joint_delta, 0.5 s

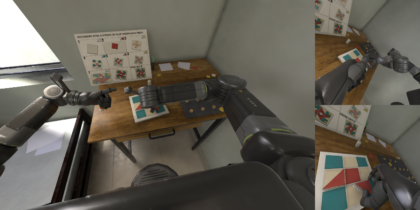R joints 75 23 -87 117 43 -112 120, 412 -62 1010, 3 4 -100, 84 -54 0, 18, tips 17 23 107, 17 69 108, 6 45 65, -10 42 57, -22 41 52. L joints 45 54 -49 95 138 -69 14, 371 134 1109, -70 -69 -17, -71 68 20, 0, tips 54 -100 78, 23 -47 56, 6 -37 54, -12 -35 50, -28 -38 62. Torso joints 388. Base. Head -10 52. Camera 66 -12 1473, 60 -11 -79, -17 -98 0

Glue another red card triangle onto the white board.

R531468448474526528554485t501503499i501495498m500500500r500500500l501499501 L501500500501500500502500t500500500i500498499m500496500r500498498l500499498 T499 B500500500 E500499
